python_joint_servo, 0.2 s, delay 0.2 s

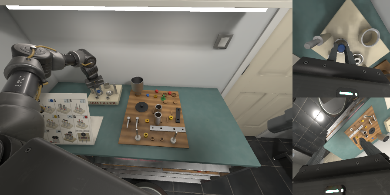R joints 151 41 -79 139 -68 59 -138, 266 -183 488, 11 16 -98, 20 96 18, 110. L joints 96 52 -124 65 -60 6 -24, 572 590 75, 10 14 -99, 77 -64 -1, 22. Torso joints 812. Base. Head 21 46. Camera 125 29 648, 64 25 -72, 36 -93 0
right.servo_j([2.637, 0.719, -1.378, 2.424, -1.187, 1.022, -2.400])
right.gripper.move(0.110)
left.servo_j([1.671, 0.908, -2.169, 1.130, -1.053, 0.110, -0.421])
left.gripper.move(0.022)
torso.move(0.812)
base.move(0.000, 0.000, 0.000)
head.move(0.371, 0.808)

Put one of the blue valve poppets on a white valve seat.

left.gripper.move(0.037)
head.move(0.369, 0.807)
